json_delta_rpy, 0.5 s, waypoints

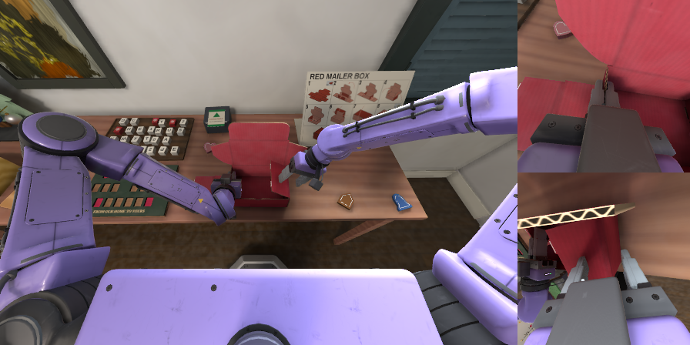R 412 -111 841, 0 41 -91, -1 -91 -41, 60. L 458 104 792, 83 -2 -55, -2 -100 1, 6. Base. Head 0 58. Camera 116 -1 1363, 53 0 -85, 0 -100 0

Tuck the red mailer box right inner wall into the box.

{"right": {"position": {"x": 1.4, "y": 24.8, "z": -33.3}, "rotation": {"roll": -13.2, "pitch": 0.0, "yaw": 0.3}, "grip": 0.64}, "left": {"position": {"x": 3.1, "y": 1.6, "z": -8.9}, "rotation": {"roll": 0.5, "pitch": 0.4, "yaw": 0.3}, "grip": 0.00}, "head": {"pan": -0.1, "tilt": -0.1}}
